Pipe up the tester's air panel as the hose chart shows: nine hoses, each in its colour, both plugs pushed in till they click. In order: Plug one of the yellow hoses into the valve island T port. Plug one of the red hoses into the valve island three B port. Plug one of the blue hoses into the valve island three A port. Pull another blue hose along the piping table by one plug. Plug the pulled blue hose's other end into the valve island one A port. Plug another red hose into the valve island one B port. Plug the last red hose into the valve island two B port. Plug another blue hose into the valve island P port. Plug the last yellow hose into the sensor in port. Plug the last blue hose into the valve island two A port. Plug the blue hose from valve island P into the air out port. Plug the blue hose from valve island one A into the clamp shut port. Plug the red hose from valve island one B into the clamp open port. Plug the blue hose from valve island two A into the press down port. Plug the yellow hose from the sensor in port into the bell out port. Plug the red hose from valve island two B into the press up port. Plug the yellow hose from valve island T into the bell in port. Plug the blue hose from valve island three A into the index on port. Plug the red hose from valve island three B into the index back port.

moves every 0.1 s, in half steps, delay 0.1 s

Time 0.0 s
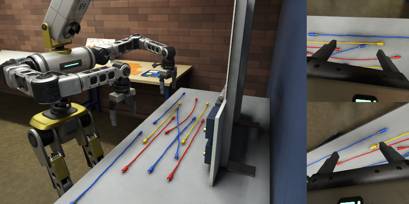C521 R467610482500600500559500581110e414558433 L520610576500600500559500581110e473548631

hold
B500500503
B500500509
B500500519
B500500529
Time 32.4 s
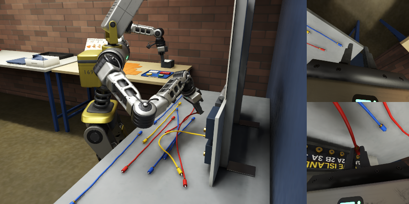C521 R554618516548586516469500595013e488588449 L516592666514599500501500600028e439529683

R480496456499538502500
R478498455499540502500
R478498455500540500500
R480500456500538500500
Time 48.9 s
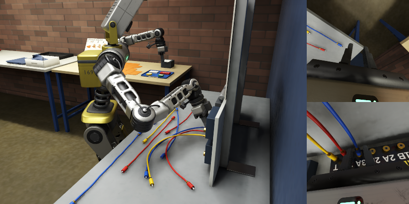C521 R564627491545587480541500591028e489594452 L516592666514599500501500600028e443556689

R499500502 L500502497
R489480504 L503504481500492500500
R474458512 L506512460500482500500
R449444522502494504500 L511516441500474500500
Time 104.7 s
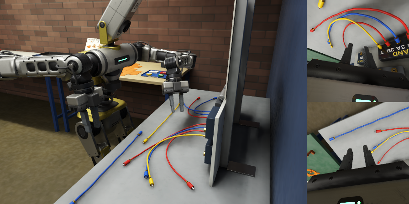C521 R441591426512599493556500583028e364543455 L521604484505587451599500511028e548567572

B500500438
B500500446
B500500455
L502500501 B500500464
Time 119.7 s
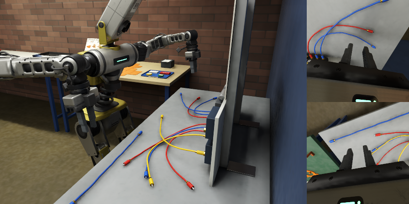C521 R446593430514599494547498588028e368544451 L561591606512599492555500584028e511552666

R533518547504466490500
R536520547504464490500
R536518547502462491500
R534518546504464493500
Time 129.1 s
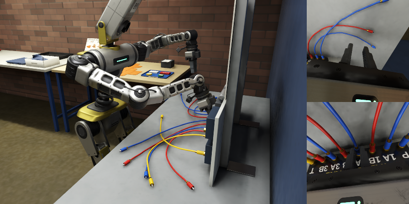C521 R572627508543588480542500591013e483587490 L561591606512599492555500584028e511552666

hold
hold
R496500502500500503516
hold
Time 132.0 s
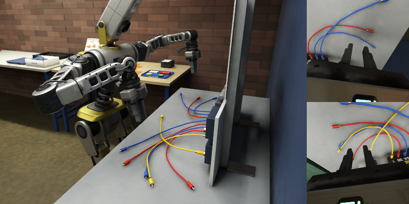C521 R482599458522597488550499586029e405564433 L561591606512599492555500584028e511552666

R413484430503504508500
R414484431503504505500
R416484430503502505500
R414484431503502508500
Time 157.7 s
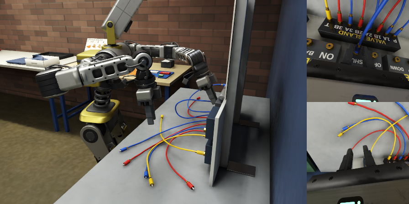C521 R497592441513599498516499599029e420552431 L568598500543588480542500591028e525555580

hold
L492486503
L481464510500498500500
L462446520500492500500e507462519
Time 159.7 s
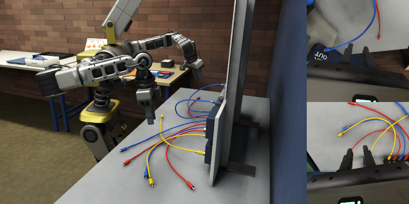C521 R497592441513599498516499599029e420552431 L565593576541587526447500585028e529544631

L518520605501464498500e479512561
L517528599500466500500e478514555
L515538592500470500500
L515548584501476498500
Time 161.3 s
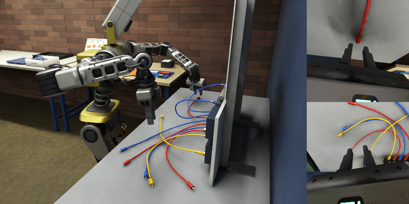C521 R497592441513599498516499599029e420552431 L572631619529587541419500558028e519563655

L500524497
L501530498
L501528498
L501522498
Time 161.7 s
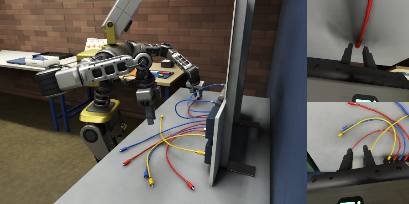C521 R497592441513599498516499599029e420552431 L572637618529587541419500558028e519566654

L501514498
L500508500
hold
hold
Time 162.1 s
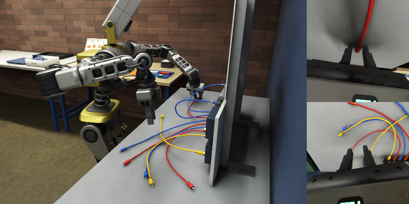C521 R497592441513599498516499599029e420552431 L573639618529587541419500558028e520567653

L500500500500500500472
hold
hold
hold
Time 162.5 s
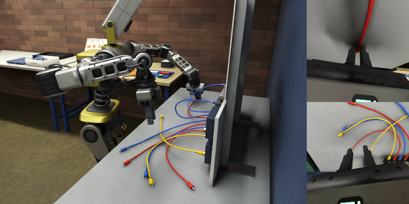C521 R497592441513599498516499599029e420552431 L573639618529587541419500558012e520567653

L498496499
L495474493500502500500
L488448487499504502500e498472509
L462434486496512505500
L435432486495520509500
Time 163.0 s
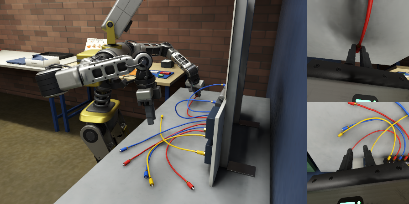C521 R497592441513599498516499599029e420552431 L570632616530587539420500561012e519564654

L420436476494524510500
L418442461494526510500
L422450443494526510500
L430458429492526512500e513478482
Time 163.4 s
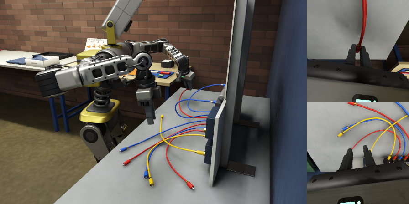C521 R497592441513599498516499599029e420552431 L552617608530591528435498576012e514558661

L434466417492528512500e527478463
L438468409492526512500
L439468408492526512500
L442470408494526510500
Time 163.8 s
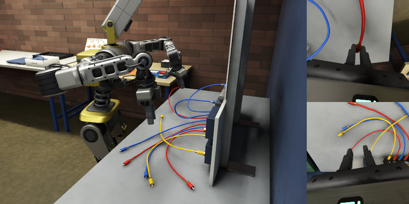C521 R497592441513599498516499599029e420551431 L538610590527595518451498587012e521554652

L445470408494526510500
L449470406492528509500e533482425
L464468400493530505500e530474420
L484468399494534500500
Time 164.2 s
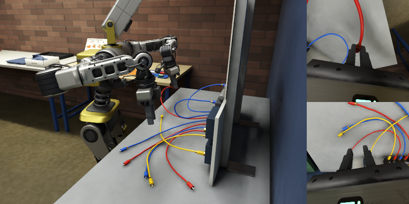C521 R497592441513599498516500599029e420552431 L528603570525597508470499595012e528550636

L507470403495536496500
L529472409497536492500
L545474415498534487500
L554476420497534485500
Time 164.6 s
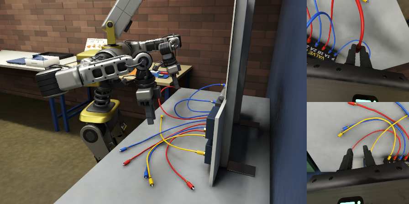C521 R497592441513599498516499599029e420552431 L533597550530595500496502600012e531547621

L558476423497534485500
L560476425497534485500
L560476422496534483500
L560478422497534482500e497490458
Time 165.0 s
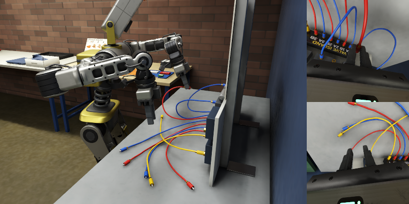C521 R497592441513599498516499599029e420552431 L545592533539591489521502598012e531545611

L563486425499532483500e496490459
L563496430497528485500
L560514446498518490500
L555532463498510496500
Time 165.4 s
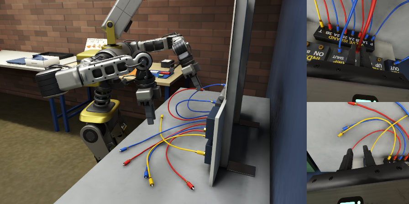C521 R497592441513599498516499599029e420552431 L556591520545587481539500592012e531544603

L545538478
L533534486
L518520494
L507506498500500497500
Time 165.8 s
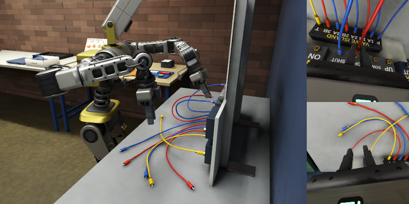C521 R497592441513599498516499599029e420552431 L565598515545587479542500591012e531550598

hold
hold
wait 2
L500502500
hold
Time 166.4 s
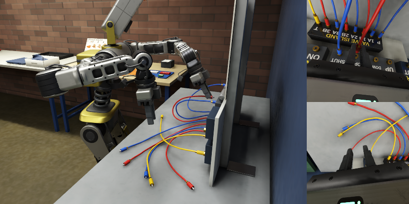C521 R497592441513599498516499599029e420552431 L565598515546586479542500591012e531550598

hold
hold
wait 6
L511502499499500502500
L522502496500500503500
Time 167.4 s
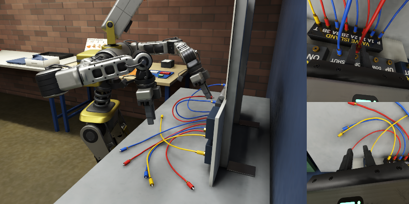C521 R497592441513599498516499599029e420552431 L566598515546587479542500591012e531551598

L526502494
L522500493
L518500494
L517500493
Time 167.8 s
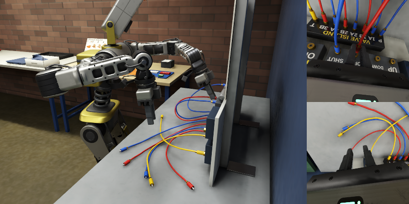C521 R497592441513599498516499599029e420552431 L570598514545587479542500591012e530551595

L515500492
L515498492
L518498492498500499500
L523502491498500496500
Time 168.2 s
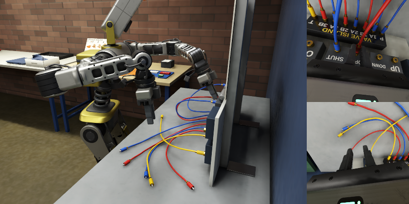C521 R497591441514599498516499599029e420552431 L573598512544587480542500591012e530552593

L528502490497500495500
L532500488495500493500
L523500491497500495500
hold
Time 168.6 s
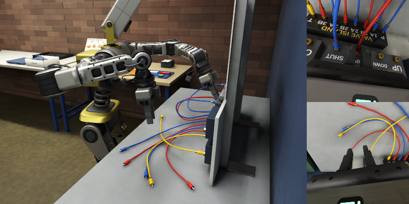C521 R497591441514599498516500599029e420552431 L574598512544587480542500591012e529552592

L515502495498500496500
L506502500498500499500
L502502501
L499502502
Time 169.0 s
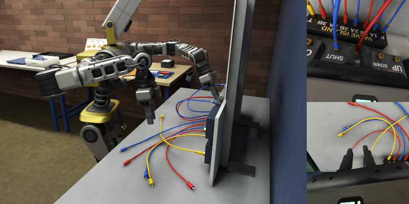C521 R497592441513599498516499599029e420552431 L574598512544587480542500591012e529552592

hold
hold
L500502500500500500516
Le500492497
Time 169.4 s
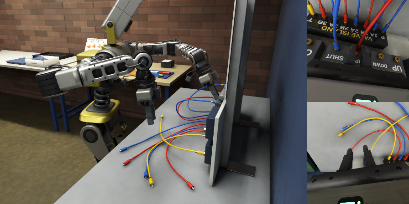C521 R497592440513599498516499599029e420552431 L574598512545587479542500591012e530552593

hold
hold
L496496502
L486476507
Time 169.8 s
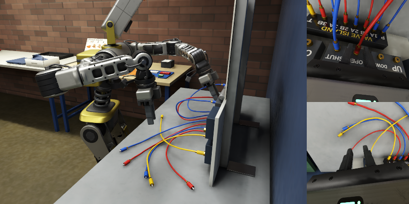C521 R497592441513599498516499599029e420552431 L574599512545587479542500591028e530551593

L474456512500504500500
L459448517500516500500
L448454521500528500500
L446464517500534500500
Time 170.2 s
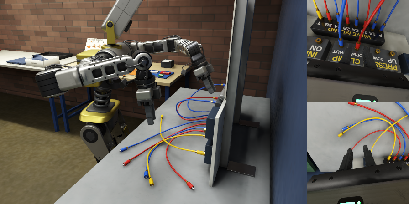C521 R497592441513599498516499599029e420552431 L565589515543587474552500586028e531547601

L447476510502536501500
L449486498502536501500
L448492490500536500500
L449498480500536500500e500500506
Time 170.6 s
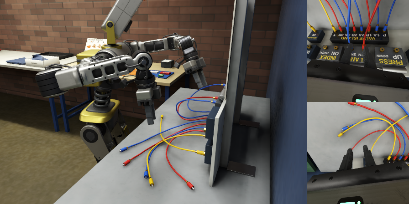C521 R497592441513599498516499599029e420552431 L555585516536587466570500572028e531546606

L450504472499536502500e500502497
L448508465499536502500
L449510461500536500500
L451510462500536500500
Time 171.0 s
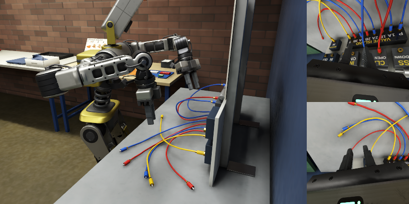C521 R497592441513599498516499599029e420552431 L544586510525587457586500550028e531547606

L454510465500532500500
L465508473500524500500
L476506482500518500500
L487504491
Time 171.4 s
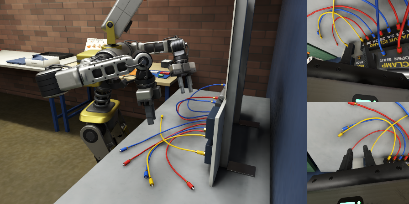C521 R497592440513599498516499599029e420552431 L535588503515587453595500530028e531550600

hold
hold
hold
B500500496
B500500487
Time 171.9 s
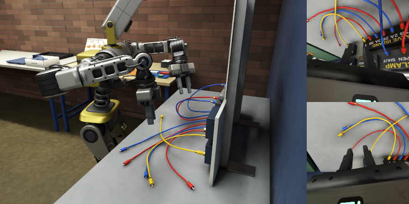C521 R497592441513599498516499599029e420552431 L535588502514587452596500529028e531550600

B500500473
R498500499 L500500497500502500500 B500500459
R497500497 B500500446
B500500436
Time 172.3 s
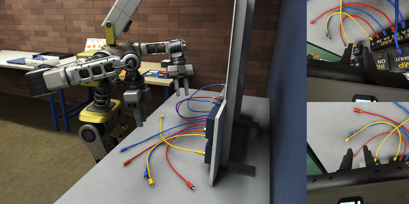C521 R483592434513599497527499596029e405552434 L528588491508587451599500517028e535550589

L498498499 B500500430
B500500426
B500500426
R499500502 L500500500 B500500428
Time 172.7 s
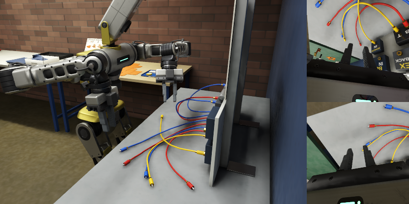C521 R455592427512599494547499588029e379552444 L510588473497587450600500495028e539550567

B500500433
R500500500 B500500441
B500500452
L502500501 B500500464
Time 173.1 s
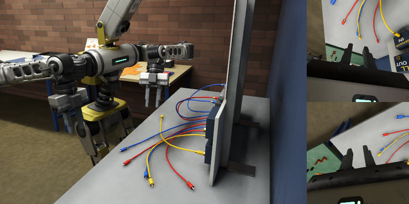C521 R433592426511599492561499579029e362552454 L495588462490587451598500479028e539550552

R503500500 B500500478
hold
R503500500 L503500503
hold
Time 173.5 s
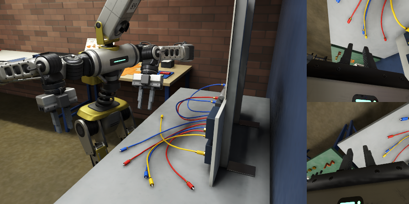C521 R426592426511599492565499576029e355552459 L490588460487587452597500474028e538550545

L500500500
R500500500
hold
hold
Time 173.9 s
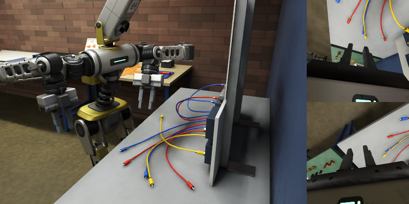C521 R426592426511599492565499576029e355552459 L490588460487587452597500474028e538550545

L490506505500510500500
L479512509500518500500
L470516511500526500500
L463518513500534500500
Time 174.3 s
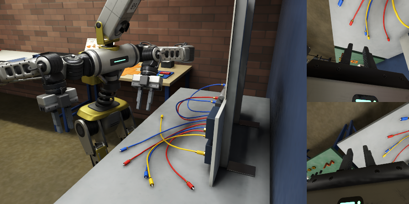C521 R426592426511599492565499576029e355552459 L487590461481587454593500463028e538552545

L460522516500536500500
L460526518500536500500
L457538519500536500500
L456552517500534500500
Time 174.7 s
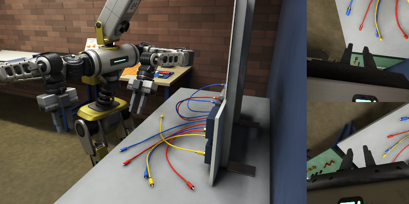C521 R426592426511599492565499576029e355552459 L478596465470587460579500439028e538558544

L460566516500528500500
L466578515500520500500e493540496
L473582513500512500500e494542500
L478584510e491540498
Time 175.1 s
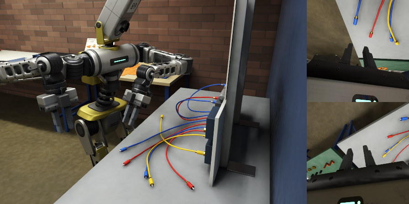C521 R426592426511599492565499576029e355552459 L470612468464587466569500427028e536567543

L481584507
L485580505
L488564505
L490546505
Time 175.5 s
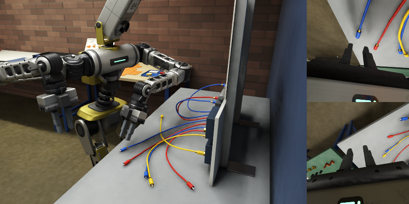C521 R426592426511599492565499576029e355552459 L467628469464587466568500427028e534575542

L495524503
hold
hold
L503500500
L501502498
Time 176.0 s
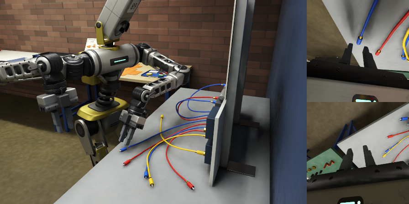C521 R426592426511599492565499576029e355552459 L466631470464587466569500427028e533577543

L500512497500502500500
L497524497
L498530496
L500528497
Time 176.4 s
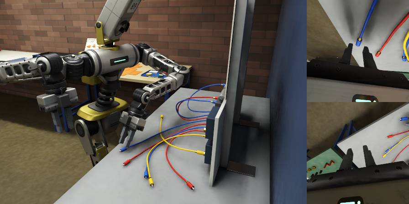C521 R426592426511599492565499576029e355552459 L466634469464587466568500427028e533578542

L500522500
L500514500499502502500
L500508500
L500504500500500500500
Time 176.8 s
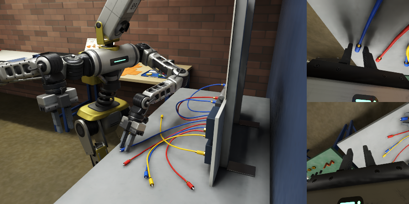C521 R426592426511599492565499576029e355552459 L466639469463586466567500426028e532582543

L500502500
L500502500500500500471
hold
hold
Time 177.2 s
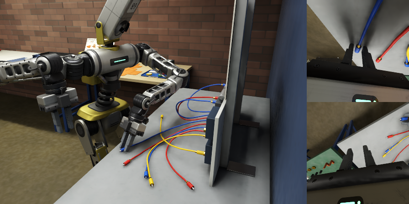C521 R426592426511599492565499576029e355552459 L466639469463586466567500426012e532582543

hold
L506488502503498500500
L513462509503496500500
L524444524504488498500e531460516
L536444544508476497500e540454527
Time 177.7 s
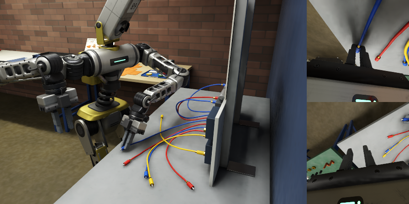C521 R426592426511599492565499576029e355552459 L468634470464587466569501428012e535577545

L542450558511466496500
L543456561511464496500
L543460561511464496500
L543462561512464495500
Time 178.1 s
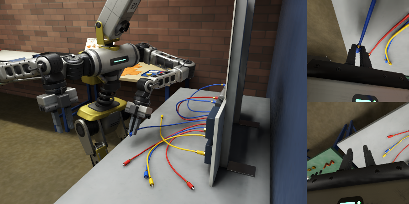C521 R426592426511599492565499576029e355552459 L477623482474590465584503446012e544570553

L543462561514464496500
L541462562514464496500
L541462562514464496500e522462535
L541460562512462495500
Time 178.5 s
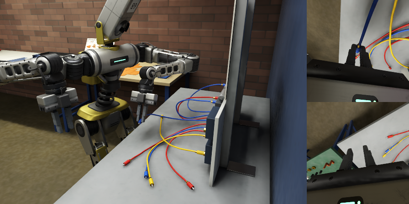C521 R426592426511599492565499576029e355552459 L485616494485593467595504468012e548565559

L543462561512462495500
L545462561511464496500
L550464559510464498500
L554466554507462495500
